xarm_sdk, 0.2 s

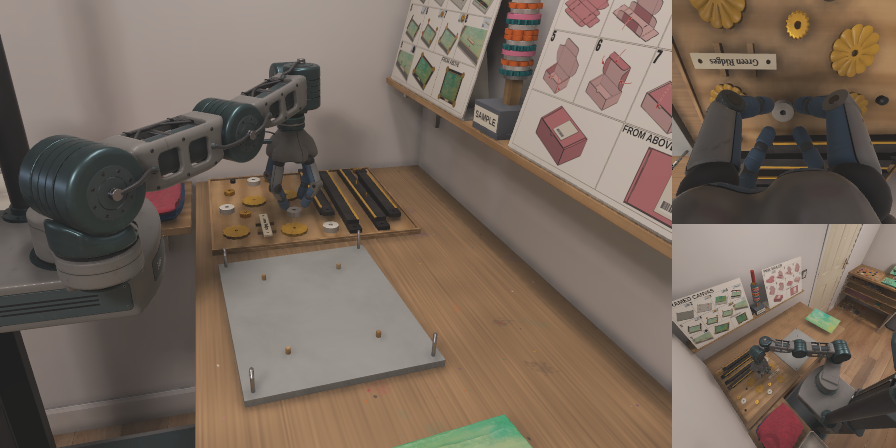R 448 249 50, 0 0 -100, 70 71 0, 43, tips 0 -31 157, 31 0 157, 0 31 157, -31 0 157. Base. Camera 280 -845 520, 21 87 -44, 97 -24 1
arm.set_servo_cartesian([448.1, 248.8, 50.1, -179.9, 0.0, 135.2])
arm.set_gripper_position(230)
arm.move_thumb(0.0, -31.0, 157.4)
arm.move_index(31.4, 0.0, 157.2)
arm.move_middle(0.0, 31.4, 157.2)
arm.move_ring(-31.4, 0.0, 157.2)
base.move(0.0, 0.0, 0.0)

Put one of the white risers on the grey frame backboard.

arm.set_servo_cartesian([448.7, 248.5, 39.0, -179.9, 0.0, 135.0])
arm.set_gripper_position(233)
arm.move_thumb(0.0, -31.3, 157.5)
arm.move_index(31.8, 0.0, 157.3)
arm.move_middle(0.0, 31.8, 157.3)
arm.move_ring(-31.8, 0.0, 157.3)
